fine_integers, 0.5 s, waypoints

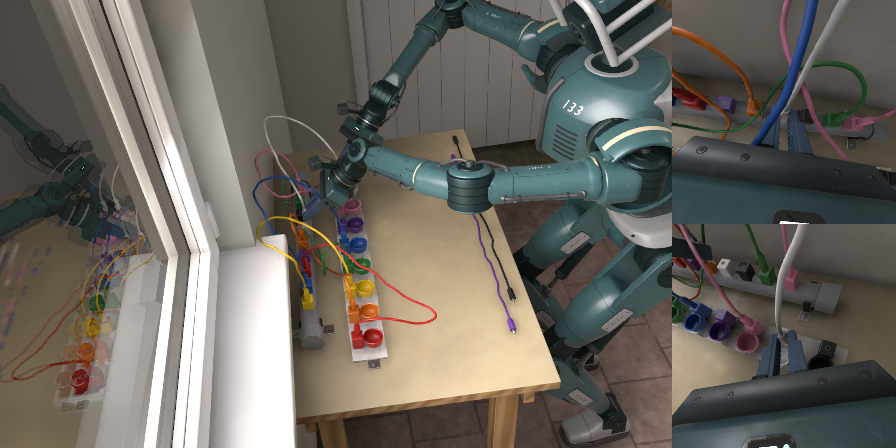R 586 -215 82, 61 35 -71, 50 -87 0, 12. L 679 -37 109, 70 -5 -71, -6 -100 0, 12. Base. Camera 601 1213 1182, 1 -74 -67, -99 9 -11
58557,-21488,8241,-26444,-6990,-10856,1159,67876,-3693,10874,28790,-894,11808,1160,0,0,0

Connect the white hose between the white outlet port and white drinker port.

59716,-20860,6421,-26407,-7016,-10847,0,69202,-3855,9124,28785,-924,11723,0,25,-11,1
